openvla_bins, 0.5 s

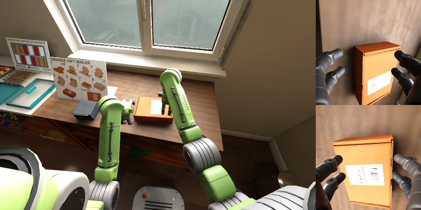R 56 2 729, 1 44 90, -16 89 -43, 90, tips 18 -53 147, 18 53 147, -18 53 147, -18 -53 147. L -163 43 700, 4 13 99, 5 -99 13, 90, tips 18 53 147, 18 -52 147, -18 -53 147, -18 53 147. Base. Head 5 51. Camera 709, 0 -63 -78

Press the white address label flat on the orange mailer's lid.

185 142 91 159 137 143 181 128 128 128 128 128 128 128 128 128 128 128 128 117 116 131 106 126 126 181 128 128 128 128 128 128 128 128 128 128 128 128 128 128 128 128 128
